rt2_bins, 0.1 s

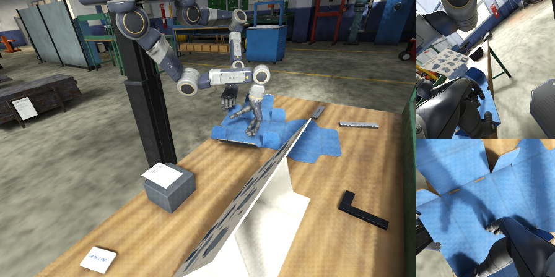R 413 -42 54, -67 -32 -67, 61 28 -74, 96, tips 15 -12 123, 21 98 127, 4 100 126, -13 102 123, -28 104 102. L 299 92 47, 1 -21 -98, 0 98 -21, 17, tips 18 -24 106, 17 -70 108, 6 -43 75, -10 -40 66, -22 -39 59. Base. Camera 639 -867 521, -37 77 -53, 92 39 -8

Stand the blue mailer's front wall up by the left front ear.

0 128 128 128 128 128 128 0 128 128 128 128 129 128 128 129 128 128 129 127 128 128 128 135 128 134 128 128 128 210 128 128 128 128 128 128 128 128 128 128 128 128 128 128 128 128 128 128
